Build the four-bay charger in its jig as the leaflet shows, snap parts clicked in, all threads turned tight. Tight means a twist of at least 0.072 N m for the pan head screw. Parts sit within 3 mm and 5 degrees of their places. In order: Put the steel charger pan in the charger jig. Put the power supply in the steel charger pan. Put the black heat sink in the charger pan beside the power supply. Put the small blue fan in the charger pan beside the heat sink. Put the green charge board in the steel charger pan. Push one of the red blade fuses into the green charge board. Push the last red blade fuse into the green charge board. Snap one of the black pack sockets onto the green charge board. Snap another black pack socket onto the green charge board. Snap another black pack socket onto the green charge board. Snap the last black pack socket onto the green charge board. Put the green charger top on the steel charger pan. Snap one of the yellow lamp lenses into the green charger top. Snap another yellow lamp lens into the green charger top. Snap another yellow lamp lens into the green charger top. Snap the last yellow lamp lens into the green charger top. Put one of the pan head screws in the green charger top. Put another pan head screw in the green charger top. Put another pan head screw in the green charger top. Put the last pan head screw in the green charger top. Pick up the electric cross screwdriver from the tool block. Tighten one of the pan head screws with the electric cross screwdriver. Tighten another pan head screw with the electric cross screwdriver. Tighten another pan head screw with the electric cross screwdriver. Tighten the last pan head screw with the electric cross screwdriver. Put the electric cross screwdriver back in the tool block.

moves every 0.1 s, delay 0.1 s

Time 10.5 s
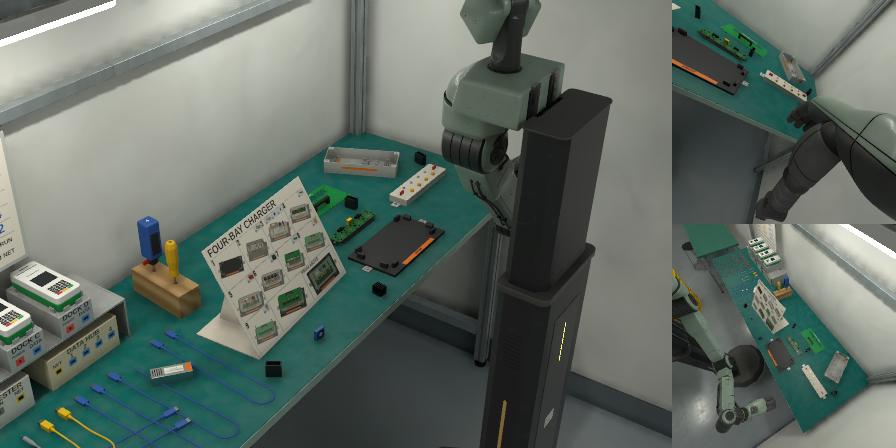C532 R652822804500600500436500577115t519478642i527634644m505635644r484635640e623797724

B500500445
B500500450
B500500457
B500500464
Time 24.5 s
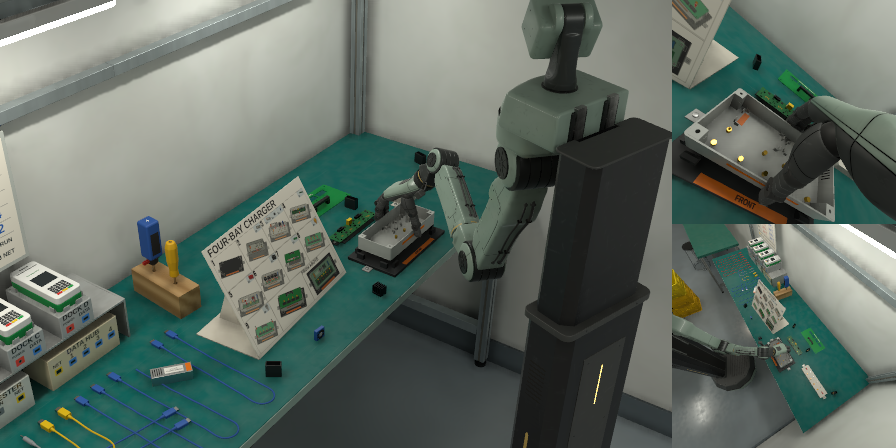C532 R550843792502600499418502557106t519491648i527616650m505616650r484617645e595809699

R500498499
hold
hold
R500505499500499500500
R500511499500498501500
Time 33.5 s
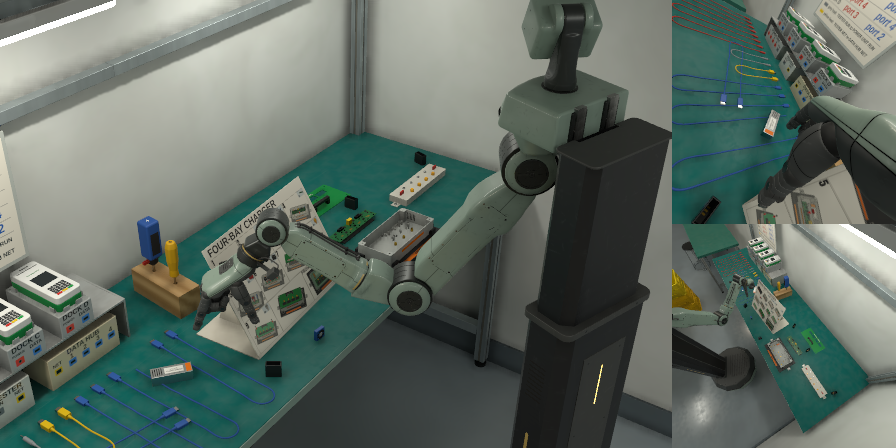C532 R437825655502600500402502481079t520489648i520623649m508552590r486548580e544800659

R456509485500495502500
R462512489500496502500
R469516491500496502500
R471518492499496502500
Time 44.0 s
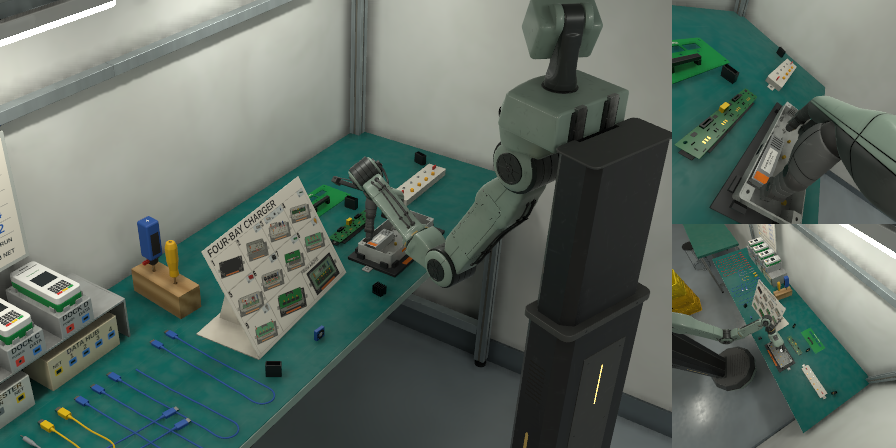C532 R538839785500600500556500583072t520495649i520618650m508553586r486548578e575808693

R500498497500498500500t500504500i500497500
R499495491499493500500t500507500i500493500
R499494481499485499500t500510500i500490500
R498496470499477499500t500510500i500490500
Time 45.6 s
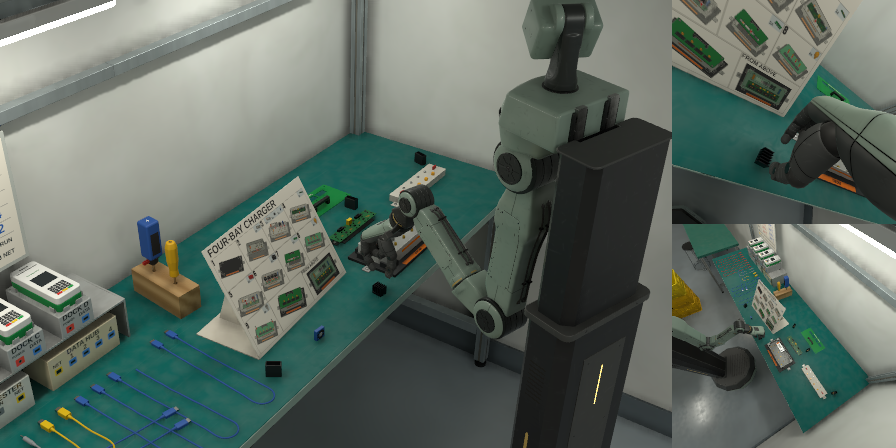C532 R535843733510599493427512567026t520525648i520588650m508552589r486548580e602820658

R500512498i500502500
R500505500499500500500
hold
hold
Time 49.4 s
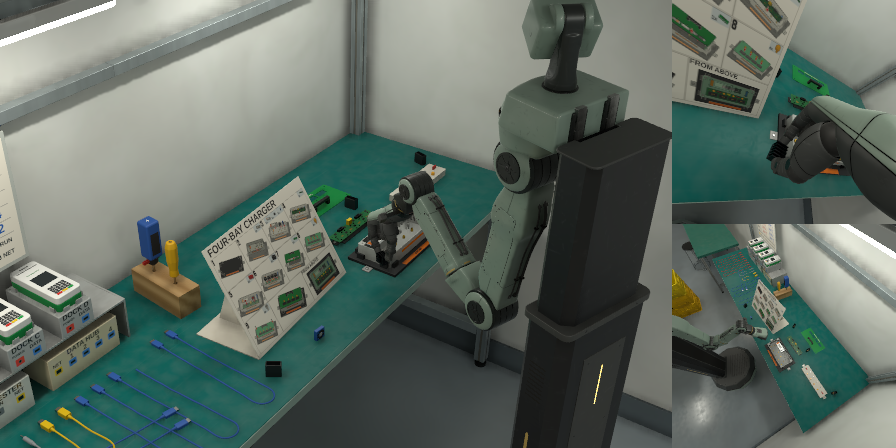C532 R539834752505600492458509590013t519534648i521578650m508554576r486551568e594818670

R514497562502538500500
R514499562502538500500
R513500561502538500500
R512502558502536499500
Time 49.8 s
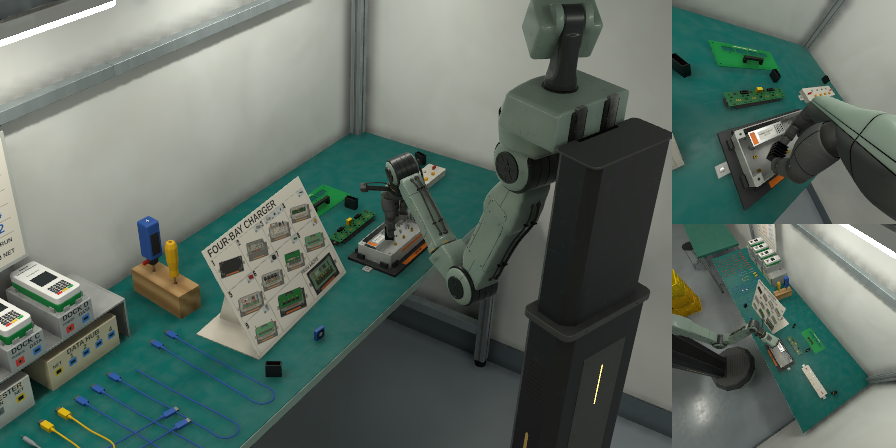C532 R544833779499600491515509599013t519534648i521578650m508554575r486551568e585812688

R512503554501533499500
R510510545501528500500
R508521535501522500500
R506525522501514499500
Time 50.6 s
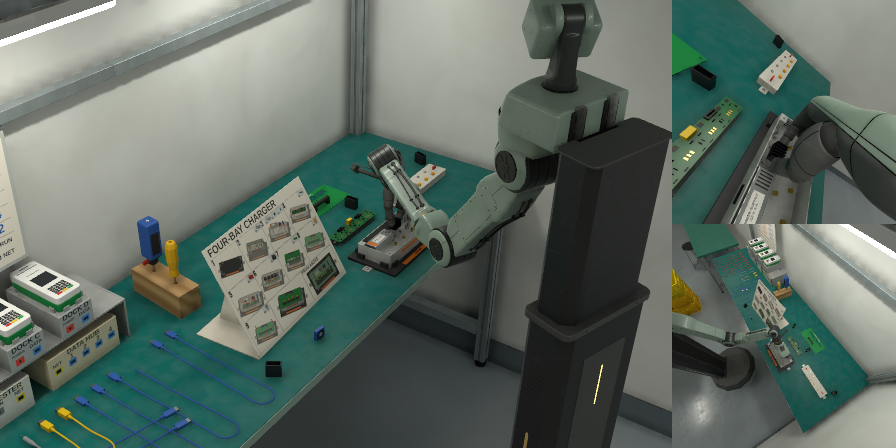C532 R549844801496600493559508581013t519534648i521578650m508554575r486551568e577802705

hold
hold
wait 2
R500505500500500501500
R500510500500499502500
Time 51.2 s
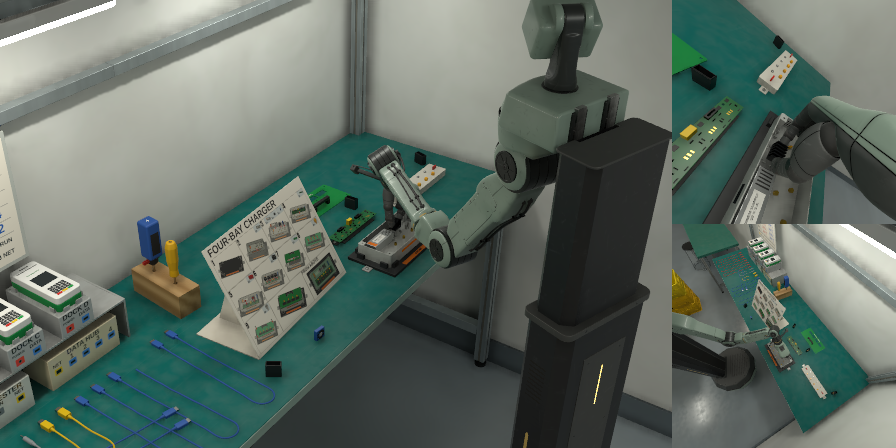C532 R549845802495600493559508581013t519534648i521578650m508554575r486551568e578803704

R501512499
R501509500
R500505500
hold
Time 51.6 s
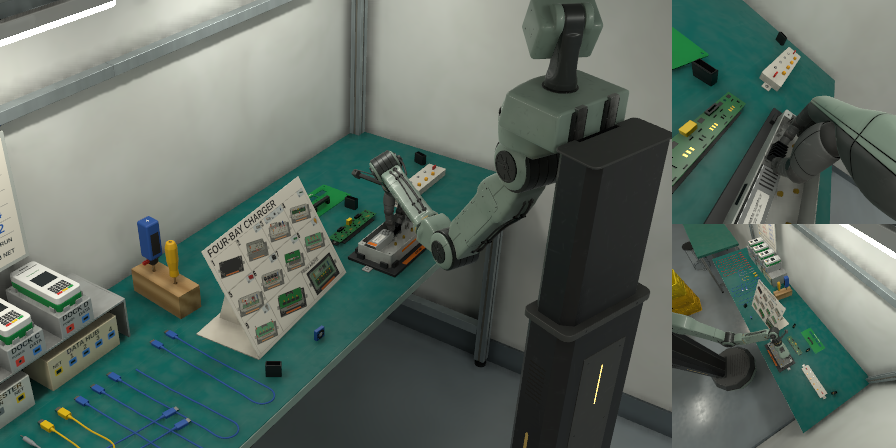C532 R549848802494600493558509581012t519535648i521579650m508554575r486551568e579803704

hold
Rt501507499i501492498
R500500499t500499500i500499500
Ri500501500
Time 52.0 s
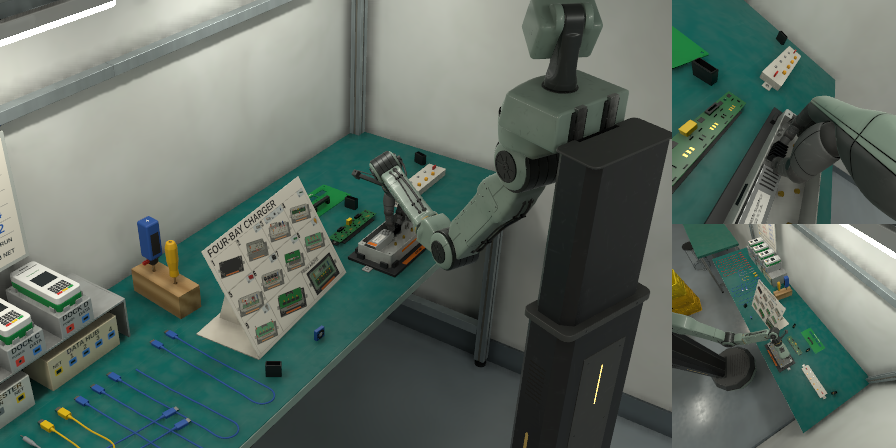C532 R549848801494600493558509581012t519536648i521580650m508554575r486551568e579803704

hold
Rt500498500i500500499
Rt500497500
Rt500494501i500502500
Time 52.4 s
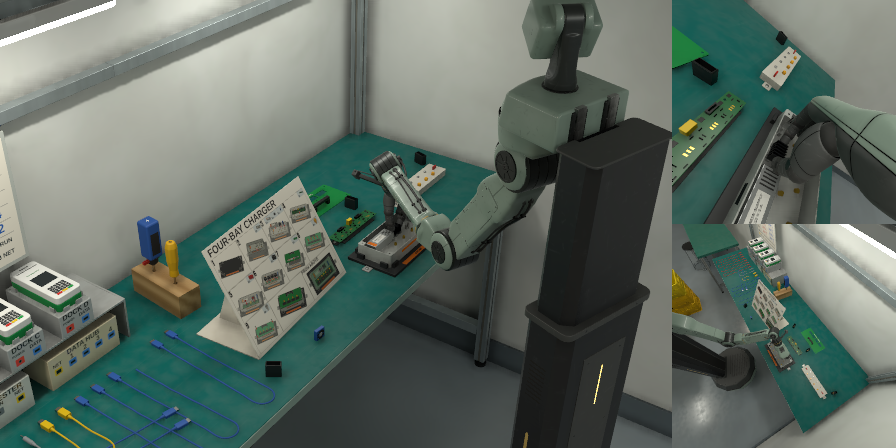C532 R549848801494600493558509581013t520536647i520582650m508554575r486551568e579803704

R499498500
R499491500t500493501
R499483500t500493501
R500479500
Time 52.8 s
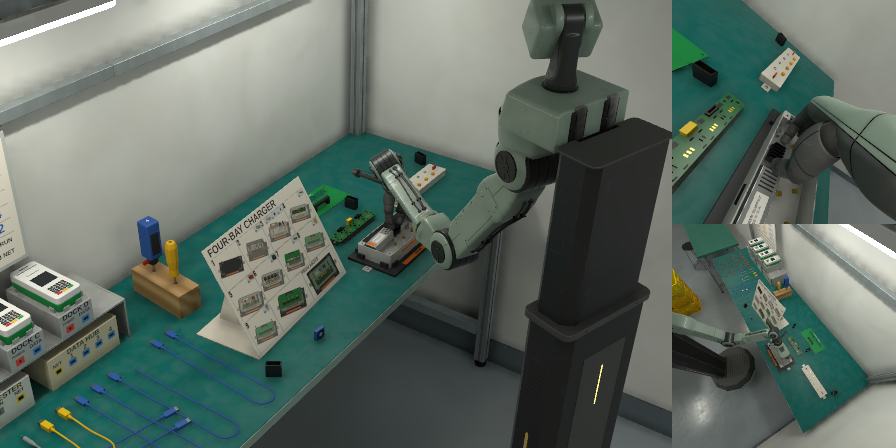C532 R549845801494600493558509581018t520531648i520583650m508554575r486551568e578803704

R500480499t500495501
R500488500t500501500m500499506r500498505
Ri500499500m500497509r500497508
Rm500499510r500497508
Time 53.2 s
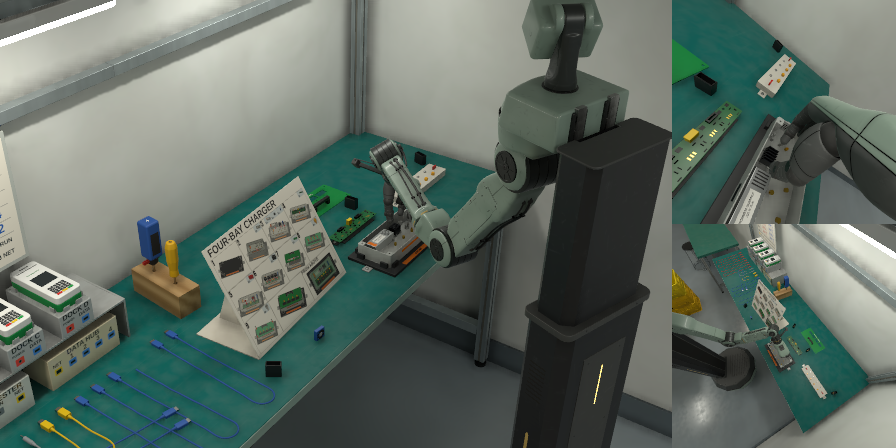C532 R549839801494600493558509581020t520529649i520583650m508553581r486549572e578802705

Rm500500507r500499507
R499500498t500501500i500497499m499501506r500500505
R495499489501497500500
R490500478501492500500t500505499i500493498m500500501r500501500
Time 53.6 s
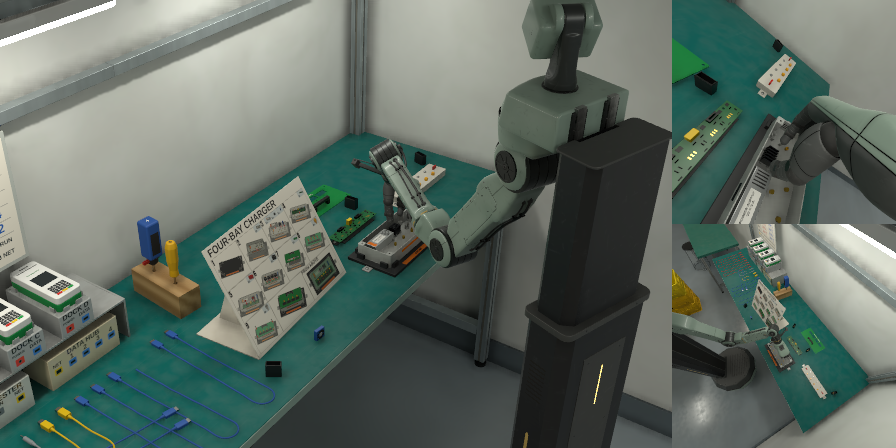C532 R548839799494600493556509582018t520530649i521581650m508553589r486548579e578803703

R483500463501486500500t500501500i499500500m500500501r500500501
R477500451502482501500
R474500444502480501500t500505499i500497499m500500499r500500499
R473501442501479500500t499500500i500500501m500500501r501500500
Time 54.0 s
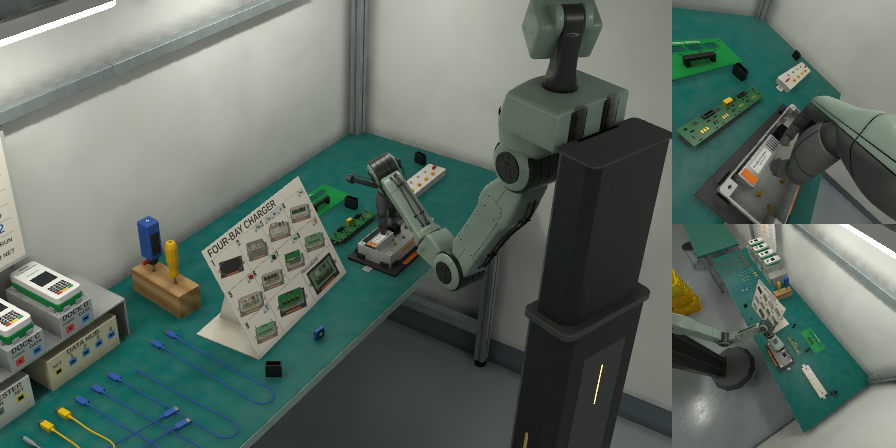C532 R539839780495600495534506594015t520532648i520580649m508552589r486548580e582812687

R473501442501478500500t500502500i500499500m500500499
R473501442501478501500t501506499i501495499m500500498r500500498
R472500441500478501500t500499501i500501500m500500501r499500500
R472500441500478500500m500500501
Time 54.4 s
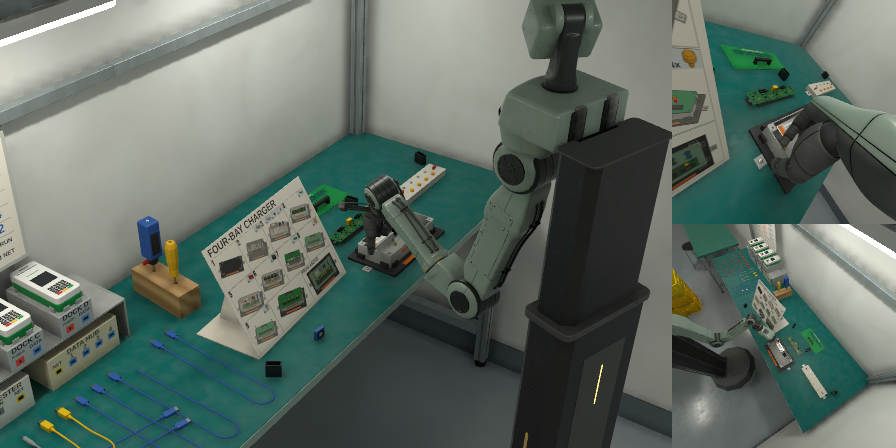C532 R527839754497600497501503600008t520537648i521576649m508552588r487548578e589817670

R472501441501478500500i499504501r500500502
R473501442501478500500t500498500
R473501442500478500500
R472500441500478500500
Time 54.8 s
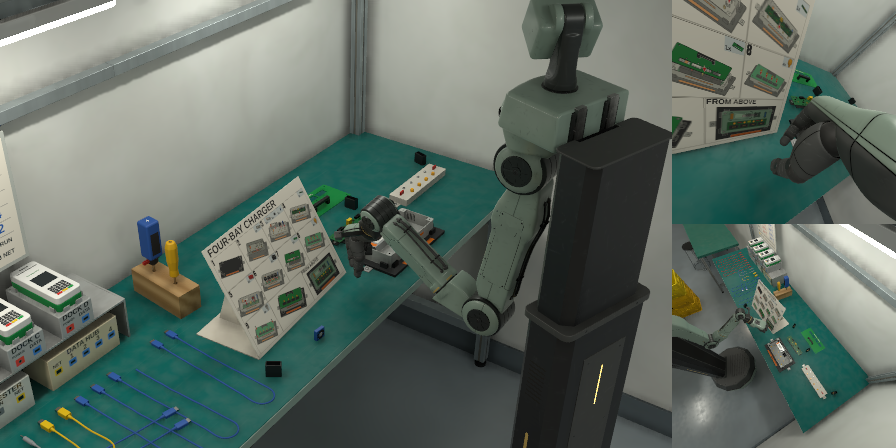C532 R516839728499600499468501595014t519533649i520580650m508552590r486548580e596819660

R472500441500478501500
R472501441499478500500
R472501441499478500500
R473502443500479500500
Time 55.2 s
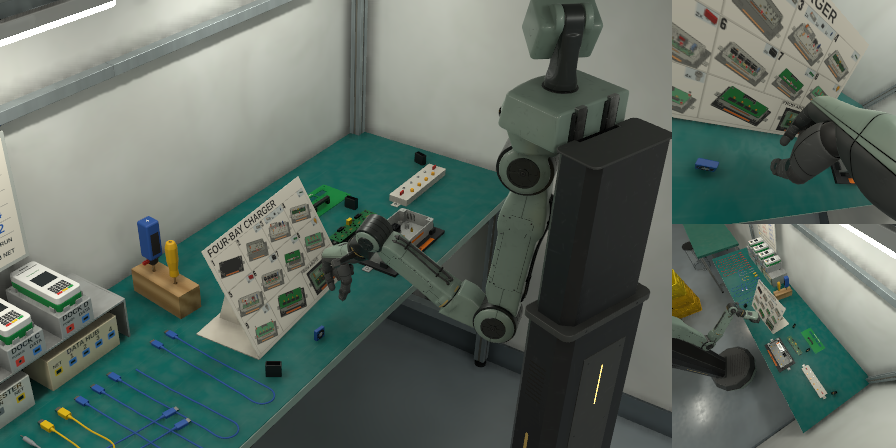C532 R504839702499600500439500579015t520532649i520580650m508552590r487548580e600820656

R477507451500482500500
R481513461499485500500
R489515478498491500500
R496514492
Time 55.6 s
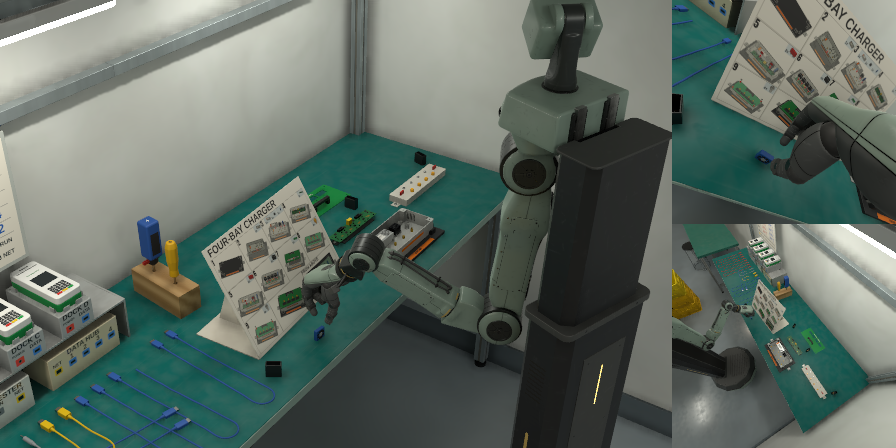C532 R497844685500600501424500565015t520532649i520580650m508552590r487548580e601820655

R499508499
hold
hold
hold
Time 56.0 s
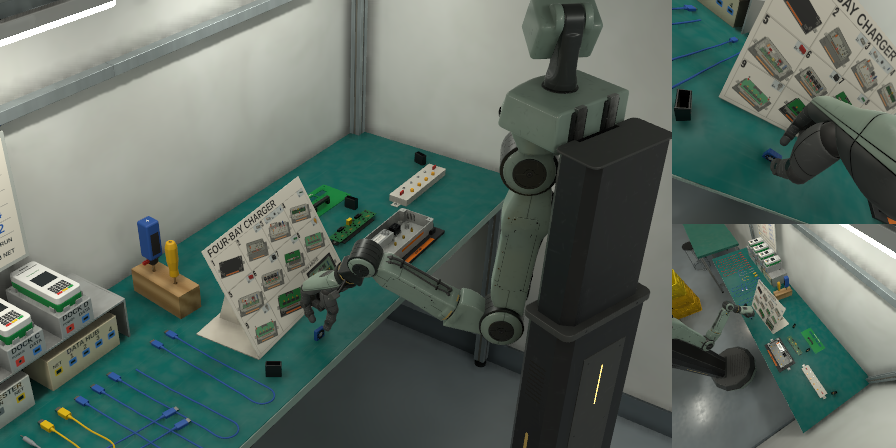C532 R496846685500600500424500564015t520532649i520580650m508552590r487548580e601820655

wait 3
R500506500501500500500t500504500i500497500
R499513500t500505500i500496500
R499514500t500505500i501495500
R500511500t500504500i501495500
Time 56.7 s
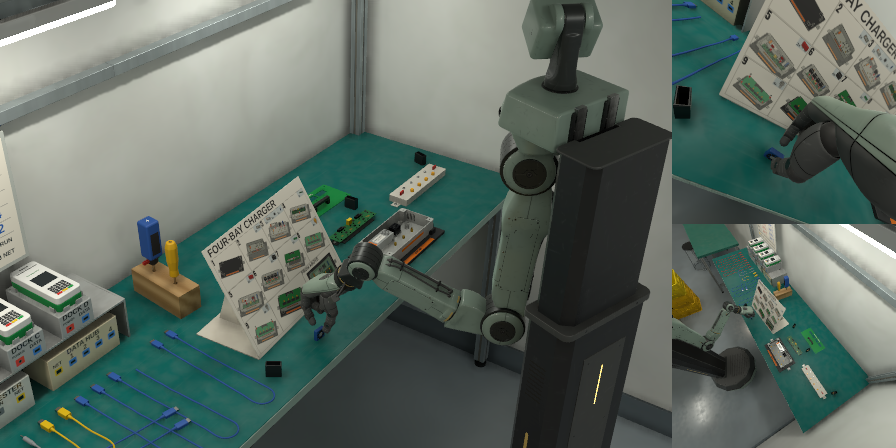C532 R496849685500600500424500565010t520536649i521577650m508552589r487548580e603820655

R501506500t500504500i501495500
Rt500504500i500496500
Rt500504500i500495500
Rt499504500i500496500
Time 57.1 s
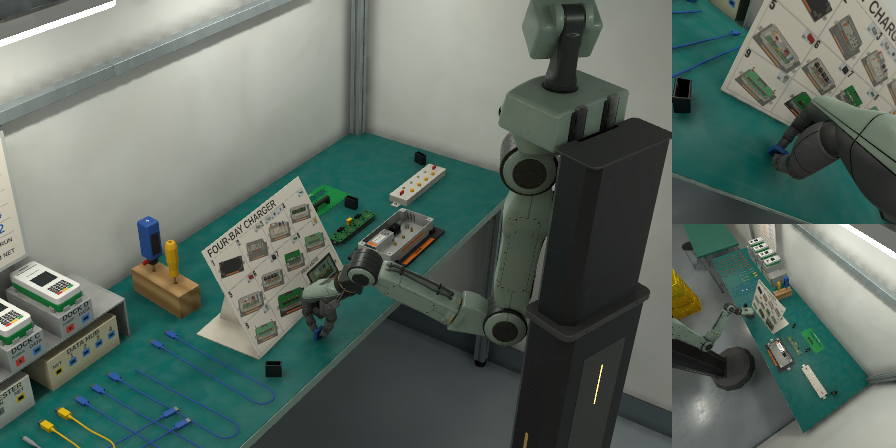C532 R496852685500600500424500564002t520541649i521572650m508552590r487548580e603820655

Rt500504500i501495500
Rt500500499i500499500
Rt501505498i501494498m500500499r500500498
Rt501511496i502489495m500499496r500500496
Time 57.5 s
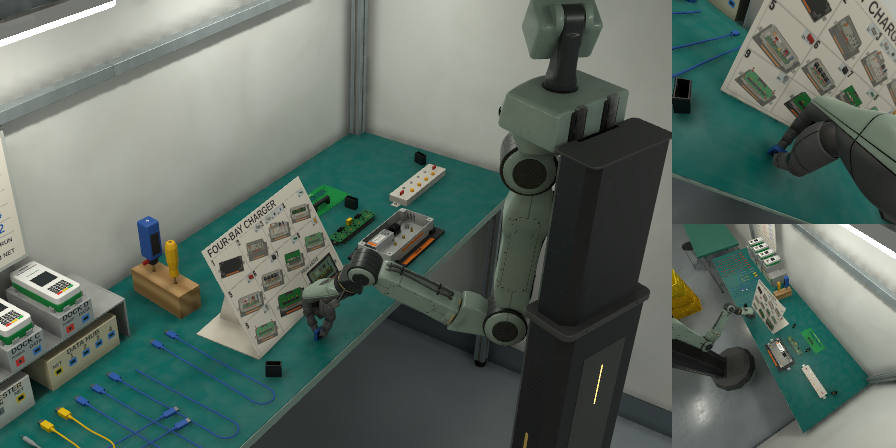C532 R496852685500600500424500564000t520542649i522569651m508552589r487548580e603820655

Rt502515495i503486494
Ri502487495m500500496r500500496
Rm500500496r500500497
Rm500500496r500500497
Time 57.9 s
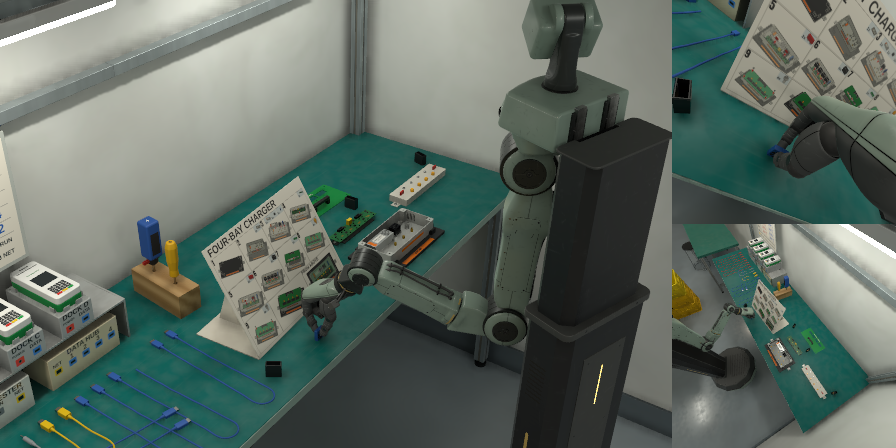C532 R496852685500600500424500564000t520544648i522567649m508552585r487548575e603820655

R500498500m500500496r500501497
R500488501500501500500m500500496r500501497
R502475505500502500500
R508467518500506500500m500500496r500501497
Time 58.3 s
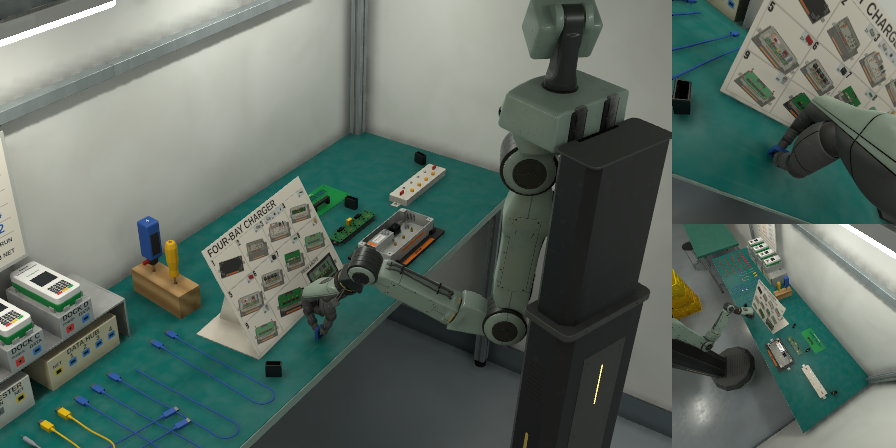C532 R496848685500600500424499565000t520544648i522567649m508552580r487549572e602820655

R516466532500511499500
R523475547501516499500
R527487557501520499500m500502499r500501498
R529496560501522499500
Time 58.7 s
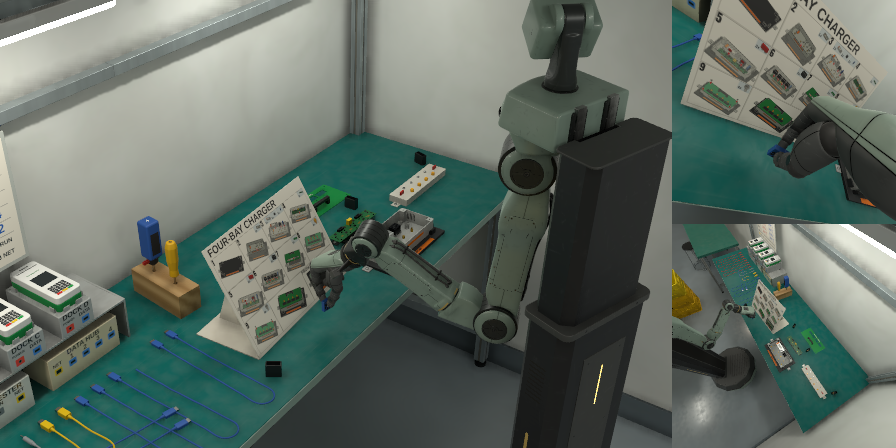C532 R504836702500600501438499578000t519544648i522567649m508552577r486550569e598820657

R530499561502522499500
R530500562502522499500
R530501562502522499500
R530501561503522499500
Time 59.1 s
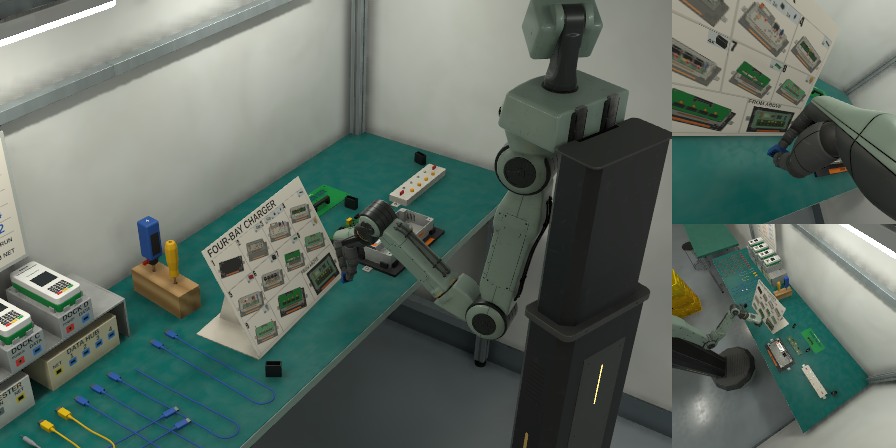C532 R517835728501600501467499594000t519544648i522567649m508554576r486551568e594819662

R530500561503521498500
R530500562502521499500
R530500562502522499500
R531500561503522499500
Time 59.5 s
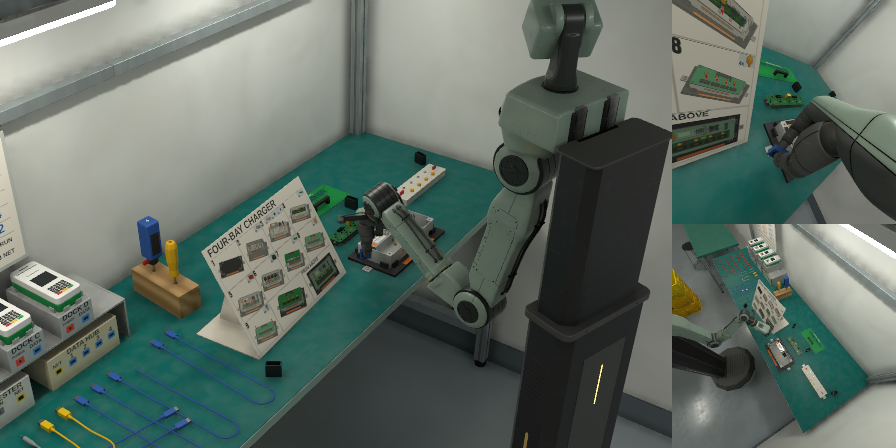C532 R530835755502600502498498600000t519544648i522567649m508554576r486551568e588817672

R530500561503522499500
R530500562503522499500
R530500562503522500500
R530500561503522500500
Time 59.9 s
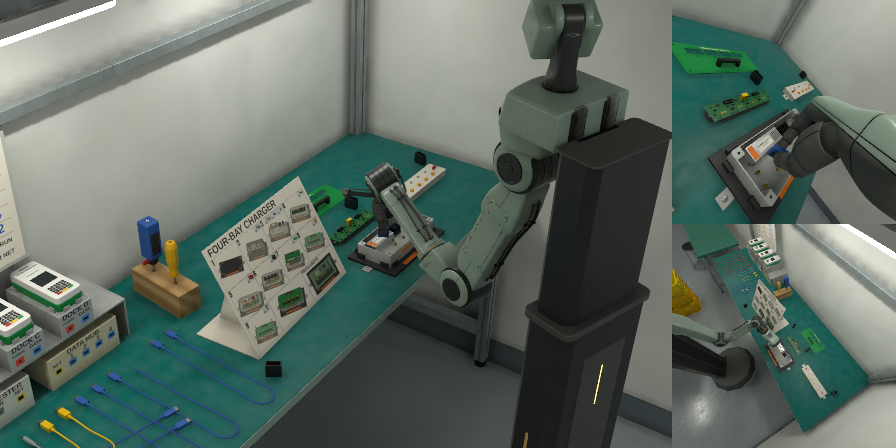C532 R543835783503600504531496595000t519544648i522567649m508554576r486551568e581811688

R529501560503521500500
R525509551503518499500
R520516540503514499500
R512518522502508500500
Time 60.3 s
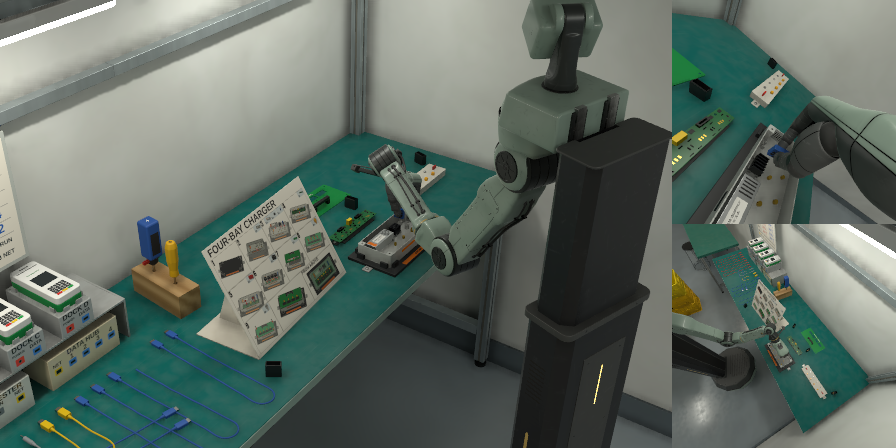C532 R554838807505600505557493582000t519544648i522567649m508554576r486551568e578803705

R504515508
R501509501
R500503499
hold
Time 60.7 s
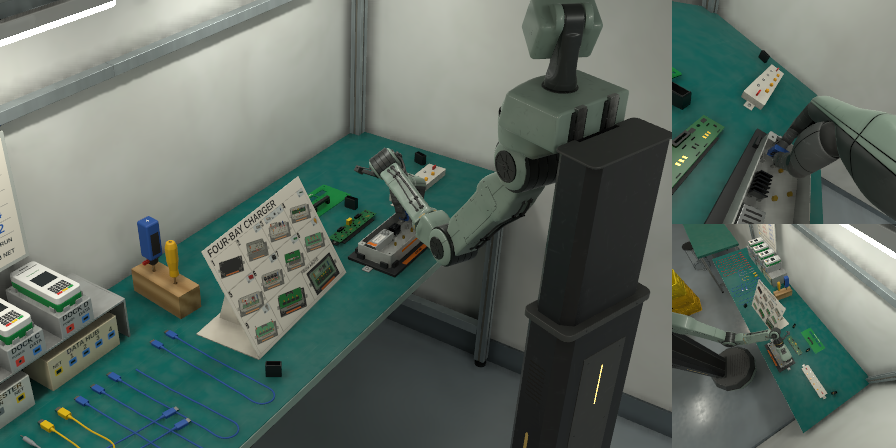C532 R556843811505600506561493579000t519544648i522567649m508554576r486551568e578802705

Rt503513496m500500499r500501500
hold
hold
hold
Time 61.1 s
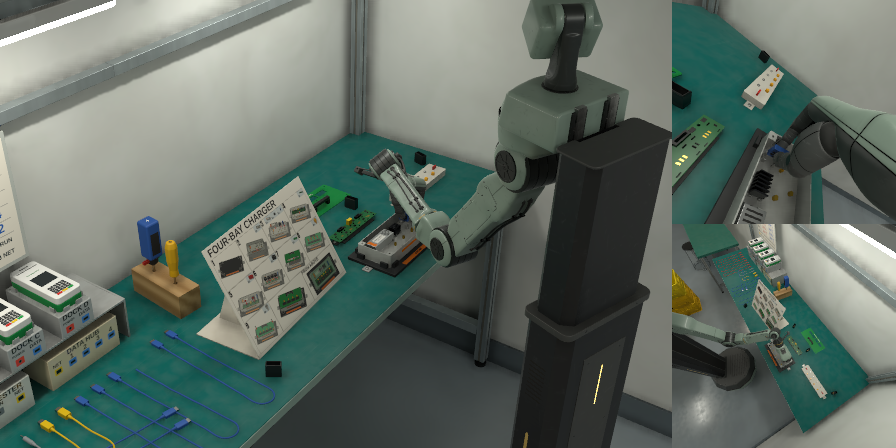C532 R556843810505600506561492579000t520544648i522567649m508554576r486552567e578802705

R500506500499501501500
R501512500497502503500
R501514500
R500512500
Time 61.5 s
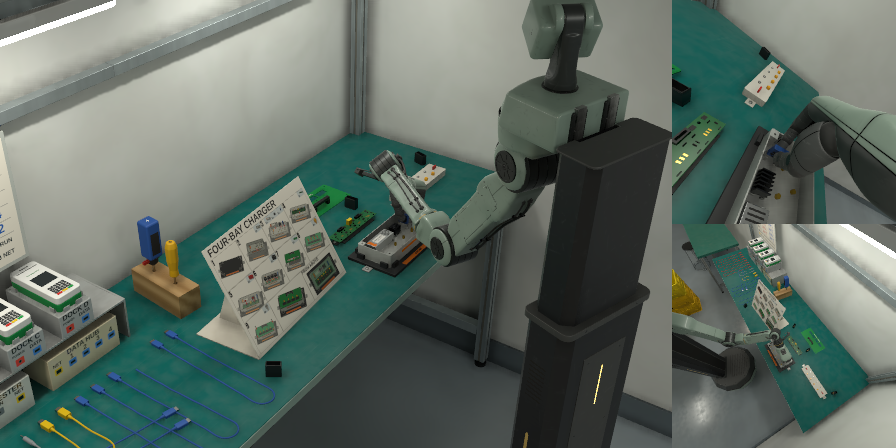C532 R556847810502600503562496578000t520544648i522567649m508554575r486552568e578802706

R500507500
R500502500
hold
hold
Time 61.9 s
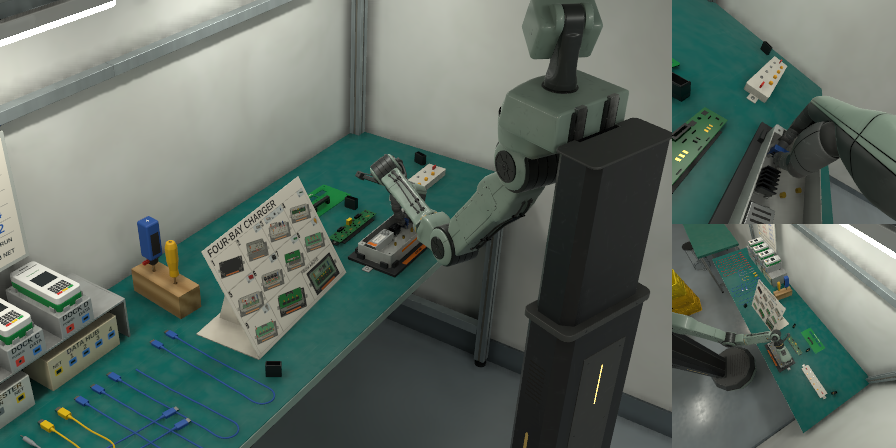C532 R556849810502600503562496578000t520544648i522567649m508554575r486552568e579802706

R500500500t502507498i501494498
Rt500501500i500500501
Rt500499500i500501500
R500500500
Rt500499500i500500499
Rt500499500i500501500
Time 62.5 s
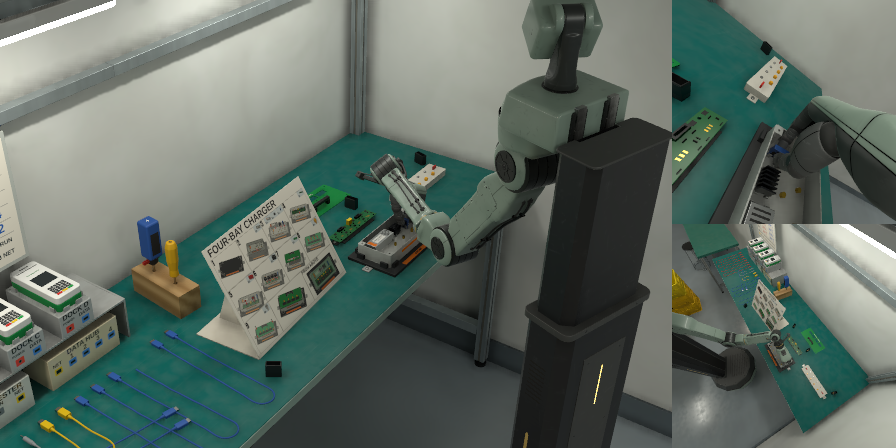C532 R556849810502600503562496578001t520542648i522569650m508554575r486552568e579802706

Rt500496500i499504500
R500498500i499504500
R500491500m500500502r500499502
R500484500i500503500r500498506
R500481500t500499500m500498508
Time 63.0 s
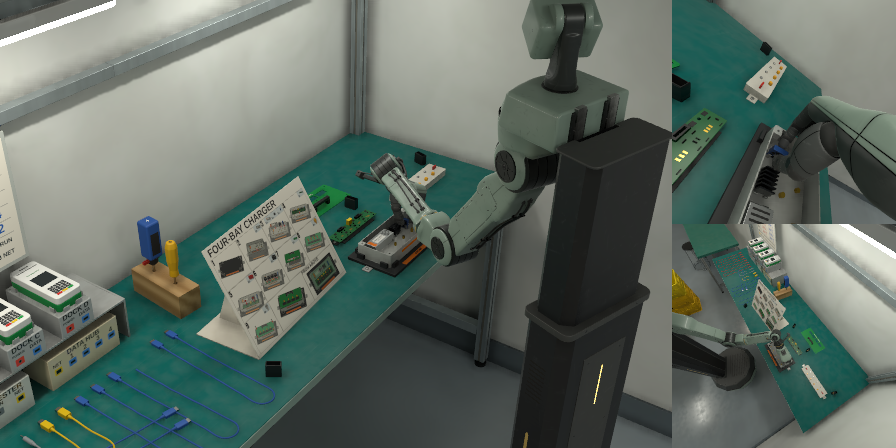C532 R556846810502600503562496578006t519538648i521573650m508554576r486551569e578802706

R500482500m500499505r500499507
R500489500t500499501m500499509r500499506
Ri499501501r500499505
Rm500500506r500499503
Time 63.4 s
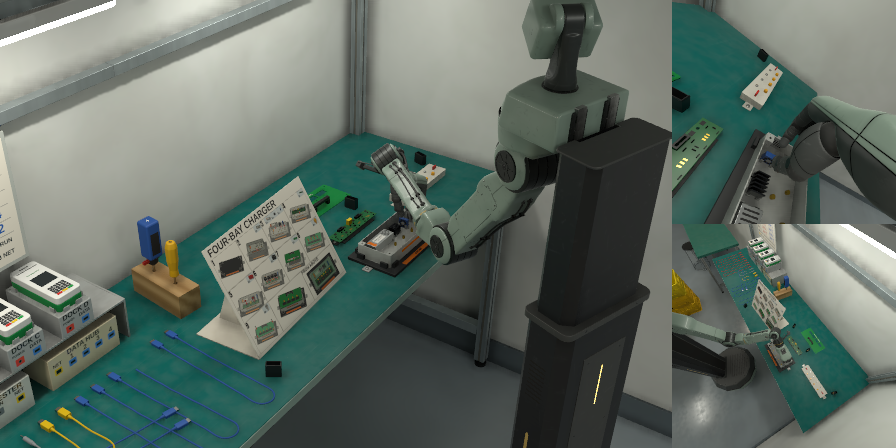C532 R556840810502600503562496578007t519537649i521575650m508552585r487549577e578801707

hold
R498499500t500499500m499500502
R490495501t500495500i500504500r500500501
R479493502499499501500t500493499i499506499
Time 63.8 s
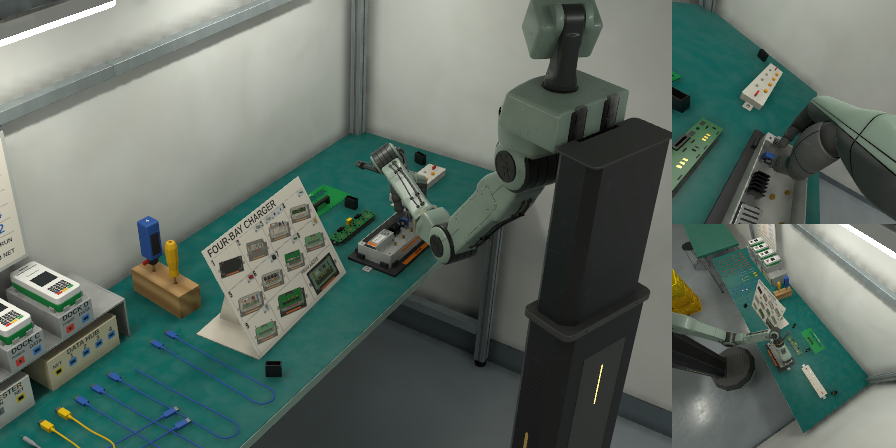C532 R555840810502600503562496578008t519537649i521576651m508552589r487549579e577800708

R462495504499498501500t500494500
R448498505499497500500
R441500505499497500500
R442501505499497501500
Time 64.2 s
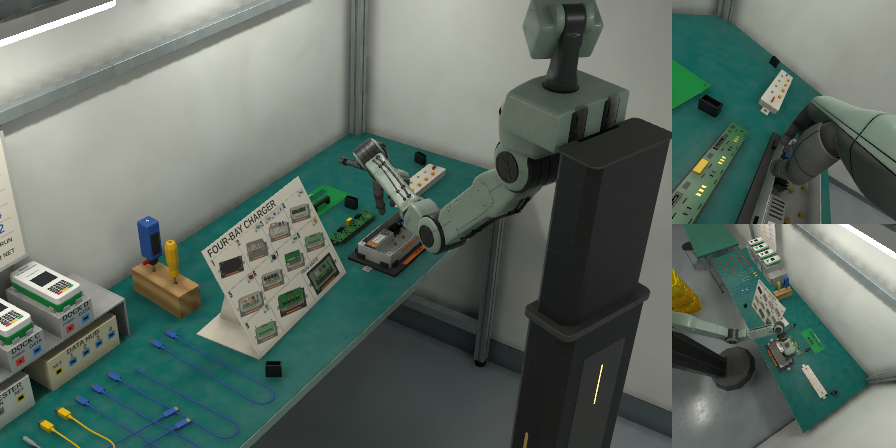C532 R537838812502600502560498580018t519530649i520582650m508552589r487549580e566792713

R451506504
R462512503499498501500
R476515502
R490514501
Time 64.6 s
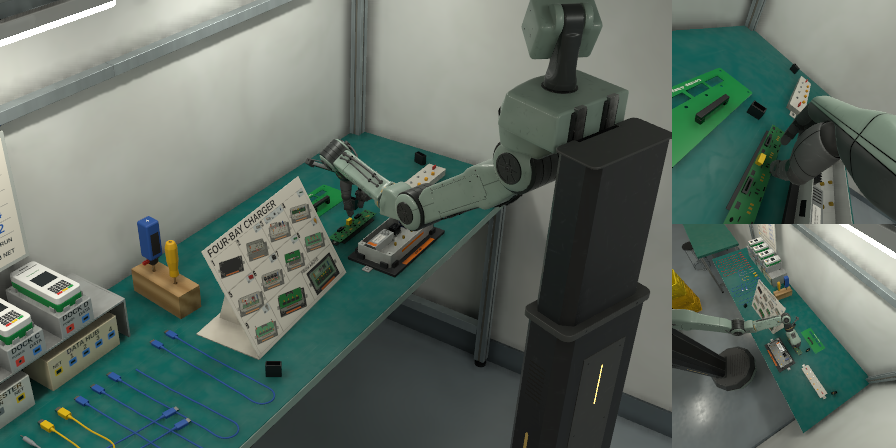C532 R517842813501600500557499582018t519530649i520582650m508552589r487549580e555779719

R498510500
R501503500
hold
hold
